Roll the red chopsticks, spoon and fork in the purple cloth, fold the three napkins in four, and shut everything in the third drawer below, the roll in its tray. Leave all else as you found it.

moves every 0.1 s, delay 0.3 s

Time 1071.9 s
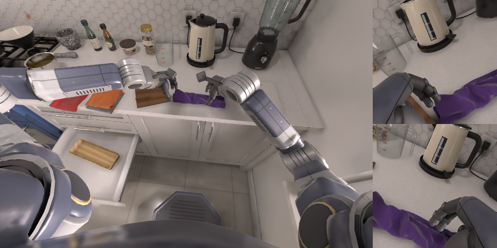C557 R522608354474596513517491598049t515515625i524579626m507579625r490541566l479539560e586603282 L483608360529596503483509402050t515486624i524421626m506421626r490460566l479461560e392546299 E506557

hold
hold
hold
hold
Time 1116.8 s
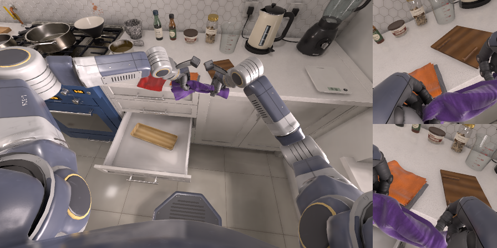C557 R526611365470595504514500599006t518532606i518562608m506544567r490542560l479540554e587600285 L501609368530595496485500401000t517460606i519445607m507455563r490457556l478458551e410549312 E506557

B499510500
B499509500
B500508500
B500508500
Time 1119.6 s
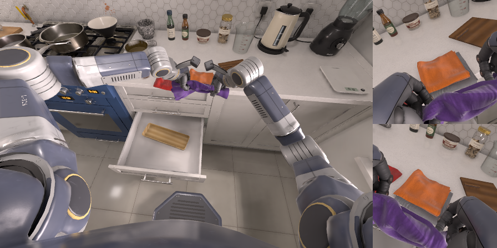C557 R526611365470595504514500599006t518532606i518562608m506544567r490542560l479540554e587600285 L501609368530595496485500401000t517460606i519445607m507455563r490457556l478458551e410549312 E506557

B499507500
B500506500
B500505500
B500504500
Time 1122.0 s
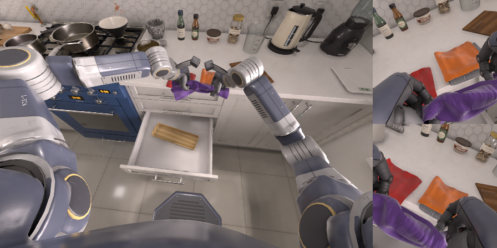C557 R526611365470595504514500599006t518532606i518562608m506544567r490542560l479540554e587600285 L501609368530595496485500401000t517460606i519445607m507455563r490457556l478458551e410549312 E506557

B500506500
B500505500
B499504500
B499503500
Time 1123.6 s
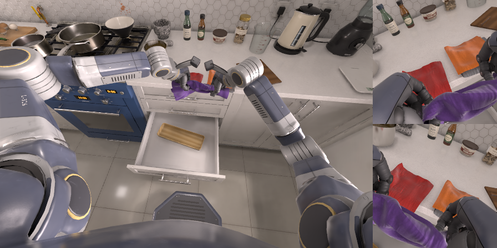C557 R526611365470595504514500599006t518532606i518562608m506544567r490542560l479540554e587600286 L501609368530595496485500401000t517460606i519445607m507455563r490457556l478458551e410548313 E506557

hold
hold
hold
hold
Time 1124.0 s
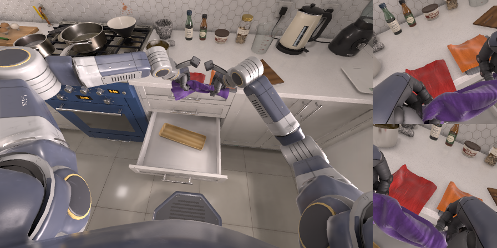C557 R526611365470595504514500599006t518532606i518562608m506544567r490542560l479540554e586600285 L501609368530595495485500401000t517460606i519445607m507455563r490457556l478458551e410549312 E506557

hold
hold
hold
R500502499 L500502499
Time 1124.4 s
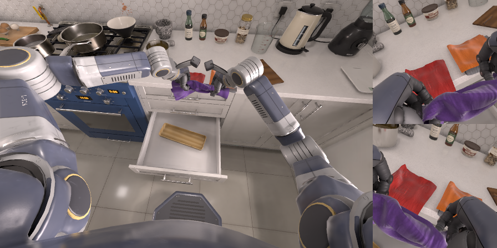C557 R526611365470595504514500599006t518532606i518562608m506544567r490542560l479540554e586600286 L501609368530595496485500401000t517460606i519445607m507455563r490457556l478458551e409549312 E506557

R500506499e500506501 L500506499e501508501
R500511499e500512501 L500510499e501513501
R500515499e500516501 L500514499e501516500
R500518499e499519501 L500518499e501519501
R500522499e499522500 L500522498e501523501
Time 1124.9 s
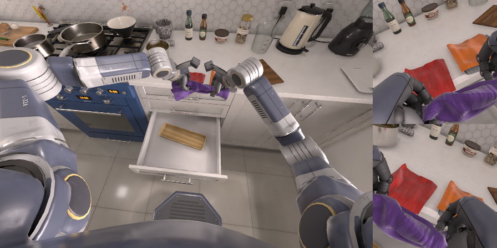C557 R526612365470595504514500599006t518532606i518562608m506544567r490542560l479540554e586600285 L501610369530595495485500401000t517460606i519445607m507455563r490457556l478458551e410549313 E506557

R500525499e499524498 L500525498e501526501
R500523498e500522499 L500523499e501524501
R500522498e500521500 L500521499e501522501
R500520499e500520501 L500519499e501521501
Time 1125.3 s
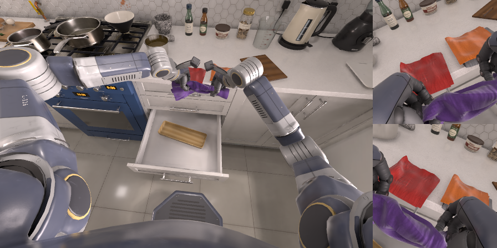C557 R526612365470595504514500599006t518532606i518562608m506544567r490542560l479540554e586600285 L501610368530595495485500401000t517460606i519445607m507455563r490457556l478458551e410549313 E506557

R500520499e499520501 L500519499e501521501
R500518499e499519501 L500518499e501520501
R500518499e499519501 L500518499e501520501
R500519499e500520501 L500519499e501521501
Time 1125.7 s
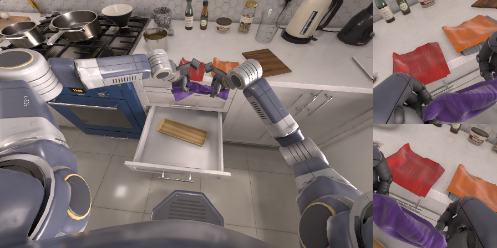C557 R526613365470595504514500599006t518532606i518562608m506544567r490542560l479540554e586601285 L501611368530595495485500401000t517460606i519445607m507455563r490457556l478458551e410550313 E506557

R500521499e500521501 L500520499e501522501
R500522499e500521500 L500521499e501523501
R500520499e499520500 L500520499e501521501
R500519499e499519501 L500518499e501520500
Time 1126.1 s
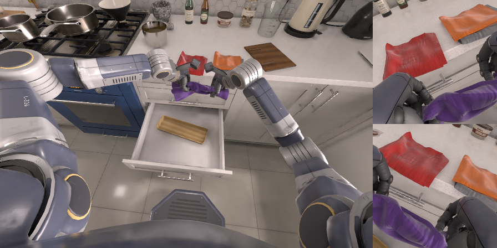C557 R526613365470595504514500599006t518532606i518562608m506544567r490542560l479540554e586601285 L501611369530595495485500401000t517460606i519445607m507455563r490457556l478458551e410550313 E506557

R500518499e500519501 L500517499e501520500
R500519499e500520501 L500519499e501521500
R500520499e500521501 L500520499e501521500
R500521499e500521501 L500521499e501522500
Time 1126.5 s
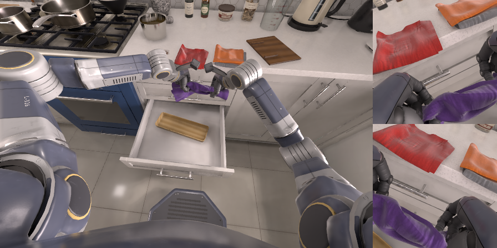C557 R526613365470595504514500599006t518532606i518562608m506544567r490542560l479540554e586601285 L501611369530595495485500401000t517460606i519445607m507455563r490457556l478458551e410550313 E506557

R500520499e500521501 L500520499e501522500
R500520499e499521500 L500520499e501522500
R500519498e499520500 L500519499e501521500
R500519499e500520500 L500519499e501521500
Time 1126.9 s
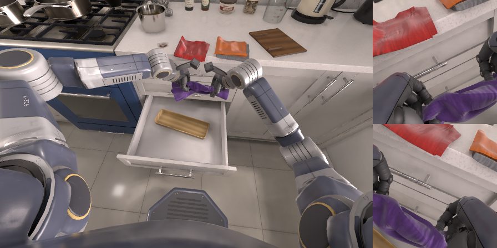C557 R526613365470595504514500599006t518532606i518562608m506544567r490542560l479540554e586602285 L501611369530595495485500401000t517460606i519445607m507455563r490457556l478458551e410551313 E506557

R500520499e500520501 L500519499e501521500
R500521499e500521501 L500520499e501521500
R500520499e500521501 L500519499e500521500
R500517499e500519502 L500517499e500520500
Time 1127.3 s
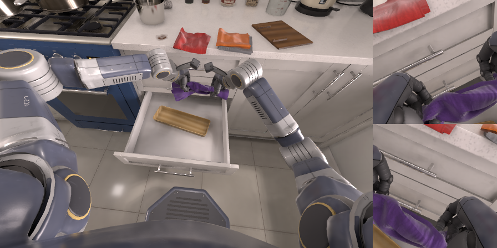C557 R526613365470595504514500599006t518532606i518562608m506544567r490542560l479540554e586602285 L501611369530595496485500401000t517460606i519445607m507455563r490457556l478458551e410551313 E506557

R500513499e500516503 L500513499e500517500
R500509499e500512502 L500509499e500512500
R500504499 L500504499
hold
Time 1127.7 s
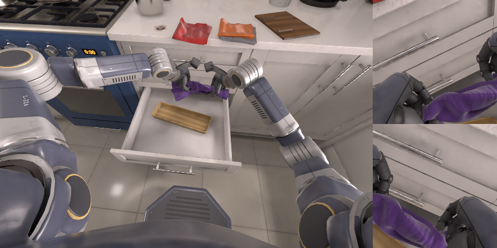C557 R526612365470595504514500599006t518532606i518562608m506544567r490542560l479540554e586600285 L501610369530595495485500401000t517460606i519445607m507455563r490457556l478458551e410549313 E506557

hold
hold
hold
L500500499
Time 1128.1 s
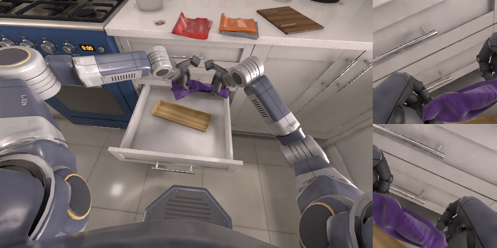C557 R526611365470595504514500599006t518532606i518562608m506544567r490542560l479540554e586600286 L501609369530595496485500401000t517460606i519445607m507455563r490457556l478458551e410548313 E506557

R499501499 L499501499
R498502499 L498502499
R496505499501501500500 L497504500501501500500
R495508499501502500500 L495507500501502500500
R492511499501502500500 L493511501501502500500
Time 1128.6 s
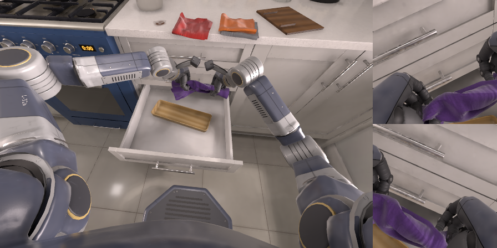C557 R526611365470595504514500599006t518532606i518562608m506544567r490542560l479540554e586600286 L501610369530595495485500401000t517460606i519445607m507455563r490457556l478458551e410549313 E506557

R490514499502502499500 L491513502502502499500
R489516499502503499500 L490516502502503499500
R488517499502504500500 L489517501502503500500
R488518499502504500500 L489517501502503500500e493510495
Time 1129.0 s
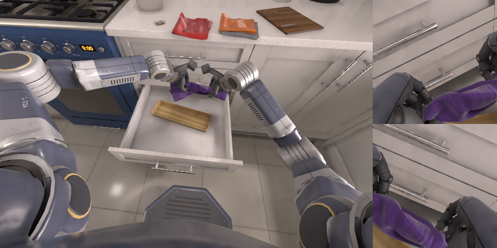C557 R524615365470595506516499599006t518532606i518562608m506544567r490542560l479540554e584602285 L499613369530595496483501401000t517460606i519445607m507455563r490457556l478458551e408551312 E506557

R489518499502503500500 L488517502502504499500e493507495
R488518499502503500500 L488518502502504499500e495509496
R488518499502503499500 L488517503502503500500e494511495
R488517499502503499500 L489516503502503500500
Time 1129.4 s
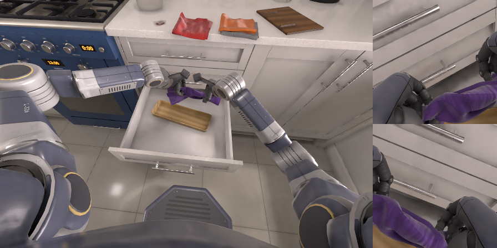C557 R519622365472595510521496598006t518532606i518562608m506544567r490542560l479540554e581606283 L494621370530595497479504402000t517460606i519445607m507455563r490457556l478458551e404556310 E506557

R489517499502504500500 L489517502502503500500
R490518500502504500500 L490518503501503499500
R490518502502503499500e493502501 L492518504501503499500
R492518503 L492518505502502500500
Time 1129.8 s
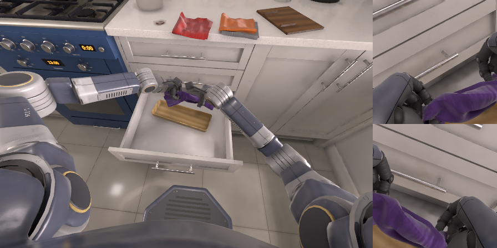C557 R514630365473595514525493597006t518532606i518562608m506544567r490542560l479540554e577609282 L489628372531595498473507404000t517460606i519445607m507455563r490457556l478458551e402560307 E506557

R493517505501502500500 L493517507502502500500
R494518506501503500500 L495518508501502500500e506504504
R495518507502502500500 L496517509501502500500
R497518507502502500500 L497517509502502500500
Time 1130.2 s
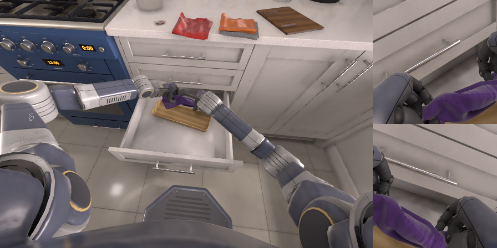C557 R509639367474595517530491595006t518532606i518562608m506544567r490542560l479540554e573611282 L485637374532595499469509405000t517460606i519445607m507455563r490457556l478458551e401565306 E506557

R497517507 L497516508
R497515506501502500500 L497515507501501499500
R497512505 L498512506501502499500
R498509504501501500500 L499509504
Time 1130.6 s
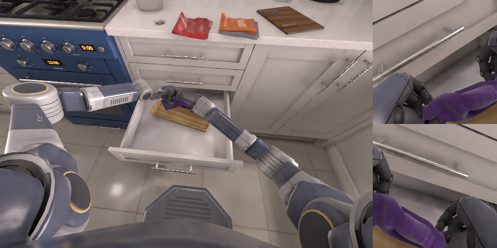C557 R507646370475595520533489594006t518532606i518562608m506544567r490542560l479540554e570612282 L483644378532595500466511406000t517460606i519445607m507455563r490457556l478458551e403567307 E506557

R499505502 L499505502
R500502501 L500502501e503502501
Le503499502
hold
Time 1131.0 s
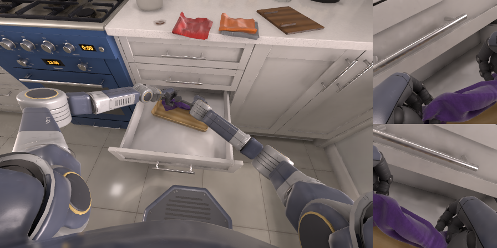C557 R506652372476595521535488593006t517532606i518562608m506544567r490542560l479540554e568612283 L482650381533594500465512407000t517460606i519445607m507455563r490457556l478458551e405572307 E506557

hold
hold
hold
hold
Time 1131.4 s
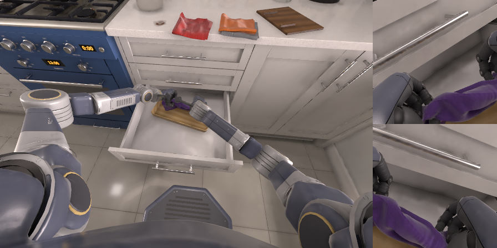C557 R506653373476595521535488593006t517532606i518562608m506544567r490542560l479540554e567612283 L482652382533594500465512407000t517460606i519445607m507455563r490457556l478458551e406572308 E506557

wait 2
R500501499 L500500498
R500503498 L500502498
R500505497 L500504498
R500507497 L500506497499500501500
R500508497499501500500 L500507497
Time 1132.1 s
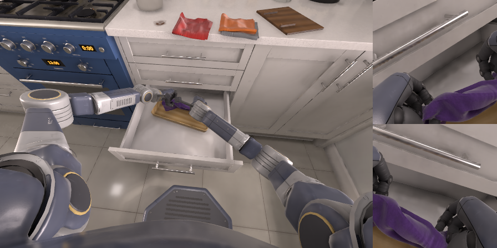C557 R506654373476595521535488593006t517532606i518562608m506544567r490542560l479540554e567612283 L482652382533594500465512407000t517460606i519445607m507455563r490457556l478458551e406572308 E506557

R499508497 L500508497
R499508497499500500500 L500508496499500500500
R499508496499500500500 L500508496
R499508495498500501500e501500501 L500507496498500501500
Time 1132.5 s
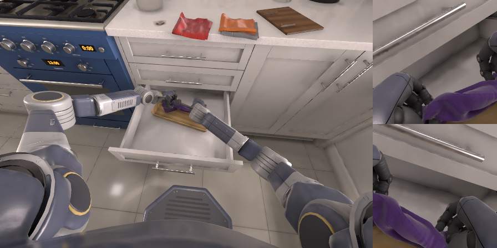C557 R506657372476595521535489593006t517532606i518562608m506544567r490542560l479540554e566613282 L481655381532595499464511407000t517460606i519445607m507455563r490457556l478458551e406574308 E506557

R499508495498500501500 L499507495498500501500
R500507496498500501500 L499508495498501501500
R499508495498500501500 L499508495498500501500
R499508496498500501500 L499508495498500501500
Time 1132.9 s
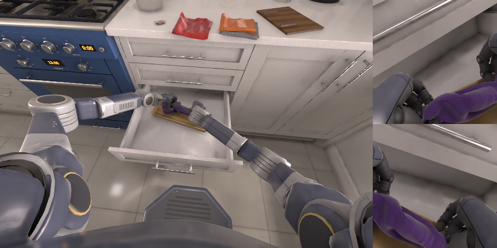C557 R505661370475595518535491593006t517532606i518562608m506544567r490542560l479540554e566613281 L481659379531595497464508407000t517460606i519445607m507455563r490457556l478458551e407577307 E506557

R499508496498500501500 L499508496498500501500
R499507497498500501500 L499508496498500501500
R499507497498500501500 L499508497498500501500e505503502
R499507497498500500500 L499507497498500501500e505503502
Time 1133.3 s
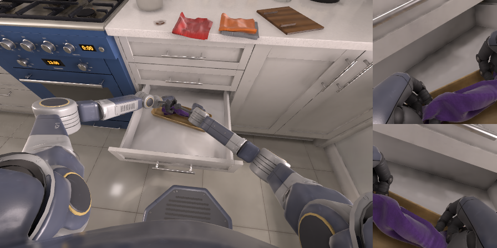C557 R504665368474595515536495593006t517532606i518562608m506544567r490542560l479540554e566614281 L480663377530595493464505407000t517460606i519445607m507455563r490457556l478458551e408580306 E506557

R499507497498500500500 L500507497498500501500
R500505497 L500505497
R500503498499500501500 L500502498
L500500499
